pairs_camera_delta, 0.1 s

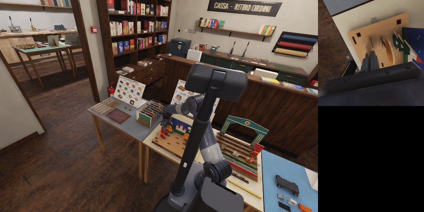R 52 205 1179, -9 81 58, 52 -46 72, 3. Base. Camera 972, 9 -81 -58

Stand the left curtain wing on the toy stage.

position x=+0 y=+0 z=-1 rotation rx=+0.1 ry=-0.1 rz=+0.2 grip=-3 | base forward=+0 left=+0 turn_left=+0.0
